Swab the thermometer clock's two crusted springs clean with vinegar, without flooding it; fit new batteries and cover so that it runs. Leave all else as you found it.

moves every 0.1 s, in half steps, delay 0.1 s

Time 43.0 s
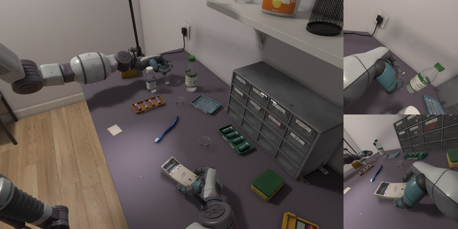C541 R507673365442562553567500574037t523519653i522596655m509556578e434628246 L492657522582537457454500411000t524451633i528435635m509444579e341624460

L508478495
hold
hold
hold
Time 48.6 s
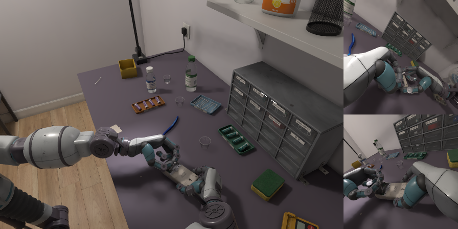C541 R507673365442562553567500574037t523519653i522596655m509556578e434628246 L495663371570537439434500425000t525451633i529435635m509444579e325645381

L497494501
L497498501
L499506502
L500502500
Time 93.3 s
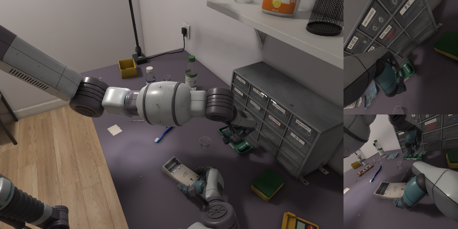C541 R508673365442562553567499574037t523518654i523596655m509556578e435628247 L553664402491598518410500456010t524463633i526420636m509446593e423620413

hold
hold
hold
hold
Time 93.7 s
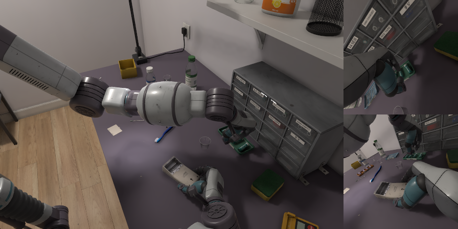C541 R508673365442562553567499574037t523518654i523596655m509556578e435628247 L553664402491598518410500456010t524463633i526420636m509446593e423620413

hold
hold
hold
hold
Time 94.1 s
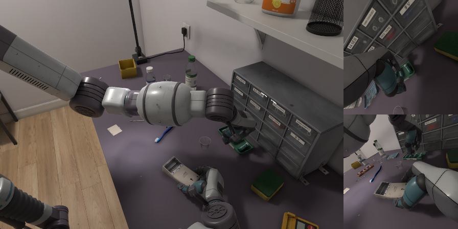C541 R508673365442562553567499574037t523518654i523596655m509556578e435628247 L553664402491598518410500456010t524463633i526420636m509446593e423620413

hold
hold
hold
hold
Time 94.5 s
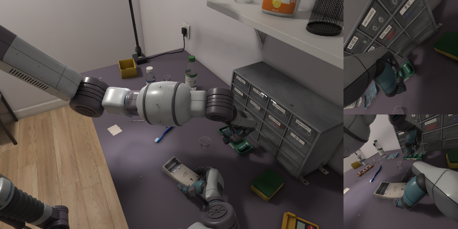C541 R508673365442562553567499574037t523518654i523596655m509556578e435628247 L553664402491598518410500456010t524463633i526420636m509446593e423620413

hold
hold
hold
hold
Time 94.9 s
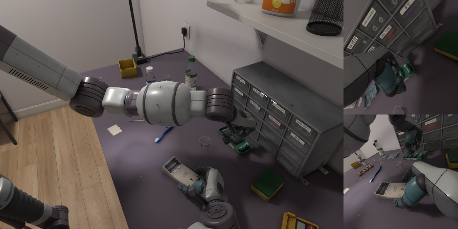C541 R508673365442562553567499574037t523518654i523596655m509556578e435628247 L553664402491598518410500456010t524463633i526420636m509446593e423620413

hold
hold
L500510500
L499518502
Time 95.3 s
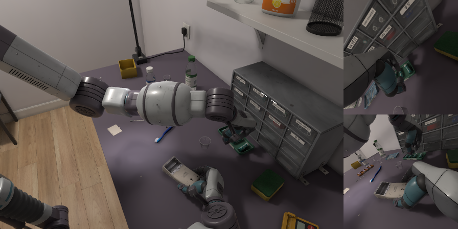C541 R508673365442562553567499574037t523518654i523596655m509556578e435628247 L553664402491598518410500456010t524463633i526420636m509446593e423620413

L499534502
L501542503
L502542501
L502532501
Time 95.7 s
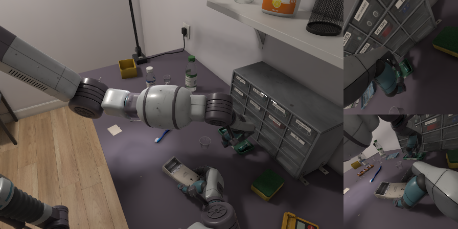C541 R508673365442562553567499574037t523518654i523596655m509556578e435628247 L553671403490598518410500456010t524463633i526420636m509446593e422621412

L500524500
L500518500
L500510500
hold
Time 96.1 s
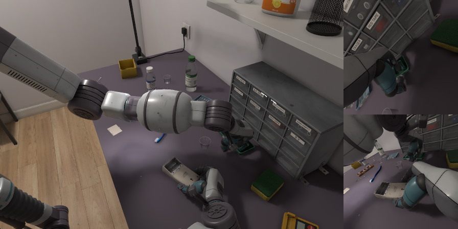C541 R508673365442562553567499574037t523518654i523596655m509556578e435628247 L553675403491598518410500456010t524463633i526420636m509446593e422622411

hold
hold
hold
Lt500498501i500503500
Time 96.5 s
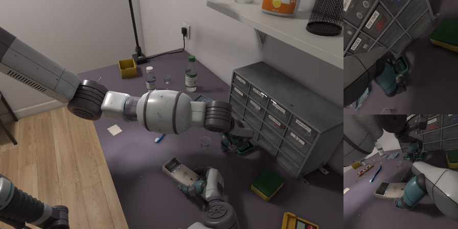C541 R508673365442562553567499574037t523518654i523596655m509556578e435628247 L553675403491598518410500456010t524463633i526420636m509446593e422622411

Lt500496500i501505500
Li501505500
Lt500497500i501505500
Lt500498500i500505500
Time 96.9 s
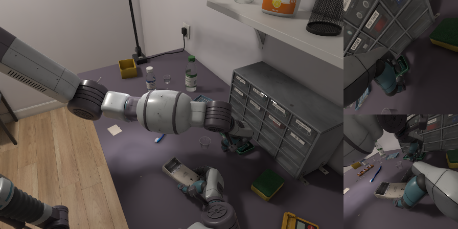C541 R508673365442562553567499574037t523518654i523596655m509556578e435628247 L553675403491598518410500456004t524460633i527425636m509446593e422622411

Lt500498500i500505500
Lt500497500i500505500
Lt500496500i501505500
Lt500496500i501505500
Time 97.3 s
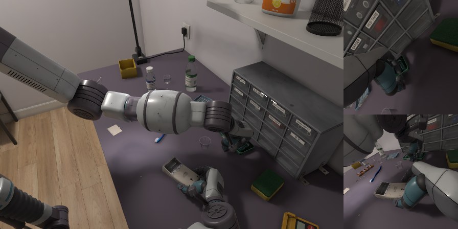C541 R508673365442562553567499574037t523518654i523596655m509556578e435628247 L553675403491598518410500456000t524458633i527431636m509446593e422622411

Lt500496500
Lt500496500
Lt500496500
Lt500499499i500503499
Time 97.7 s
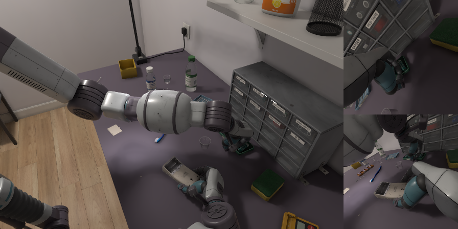C541 R508673365442562553567499574037t523518654i523596655m509556578e435628247 L553675403491598518410500456000t524453634i528434636m509446593e422622411

Lt501496497i501506496m500500497
Rt500535492 L502502501t501492495i502510494m500501496
Lt501491495i502510494
Lt501490495m500500496
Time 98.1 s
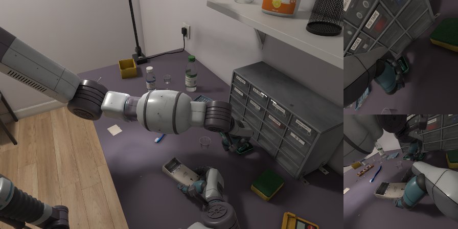C541 R508673365442562553567499574037t523518654i523596655m509556578e435628247 L553675403491598518410500456000t525453633i528435635m509446590e422622411

Lm500500496
Li502510494m500500496
Lm500500496
hold
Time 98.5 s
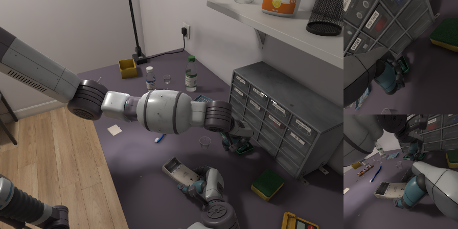C541 R508673365442562553567499574037t523518653i523596655m509556578e435628247 L553675403491598518410500456000t524453633i529435636m509446585e422622411

Lm500500496
L498502499
L495502497m500500497
L489502495
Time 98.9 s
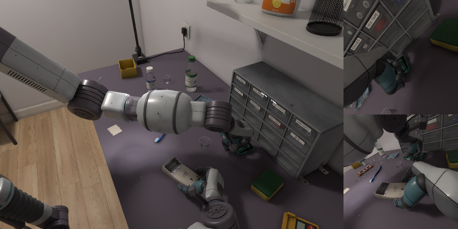C541 R508673365442562553567499574037t523518653i523596655m509556578e435628247 L552675403491598518410500455000t525453633i529436636m509446581e422622411

L484502492m500499498
L480502490
L480502490
L481502492
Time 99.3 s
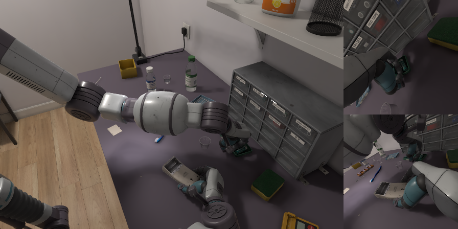C541 R508673365442562553567499574037t523518653i523596655m509556578e435628247 L549675401491598518410500456000t524453633i529436636m509445579e418625412

L484502492
L486502493
hold
L498502499
